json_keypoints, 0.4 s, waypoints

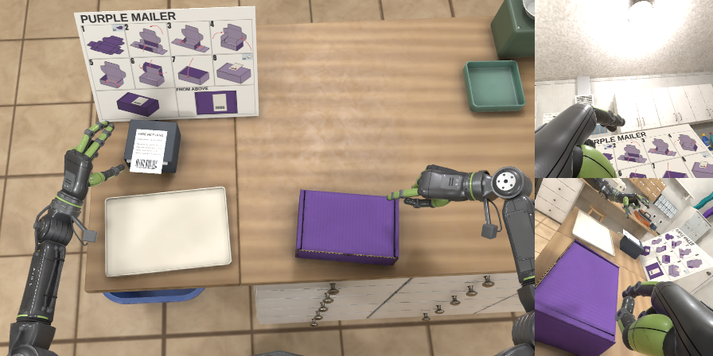R 568 -181 1030, 0 26 -97, 4 97 26, 0, tips 33 78 94, 29 110 121, 5 40 64, -10 38 59, -22 37 55. L 518 506 1096, 84 -44 -31, -42 -19 -89, 96, tips 15 12 123, 23 -105 125, 6 -106 125, -10 -40 66, -21 -39 60. Base. Camera 62 58 2286, 36 8 -93, 22 -98 0
{"right": {"points": [568.8, -211.8, 1145.5, 568.0, -190.5, 1027.0, 568.9, -171.2, 1032.2], "thumb": [33.0, 78.4, 94.3], "index": [28.6, 110.2, 121.5], "middle": [5.5, 40.2, 63.8], "ring": [-9.9, 37.8, 58.8], "little": [-22.1, 37.4, 54.6]}, "left": {"points": [417.0, 558.3, 1133.0, 493.8, 495.2, 1044.2, 542.9, 517.0, 1147.0], "thumb": [14.6, 11.7, 122.8], "index": [23.4, -104.7, 124.7], "middle": [6.3, -106.3, 125.1], "ring": [-9.8, -40.3, 66.0], "little": [-21.5, -38.9, 59.8]}, "base": [0.0, 0.0, 0.000]}

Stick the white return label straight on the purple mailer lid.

{"right": {"points": [568.9, -212.0, 1145.6, 568.2, -190.7, 1027.1, 569.1, -171.4, 1032.2], "thumb": [33.0, 78.4, 94.1], "index": [28.7, 110.2, 121.5], "middle": [5.4, 40.2, 63.7], "ring": [-10.4, 37.8, 58.6], "little": [-21.8, 37.2, 54.5]}, "left": {"points": [373.0, 595.9, 1121.2, 431.3, 525.5, 1024.2, 491.5, 534.9, 1123.0], "thumb": [14.7, 11.8, 122.8], "index": [23.9, -105.8, 123.6], "middle": [6.6, -106.8, 125.4], "ring": [-9.9, -40.2, 66.8], "little": [-21.0, -39.2, 60.4]}, "base": [-0.1, 0.0, 0.000]}
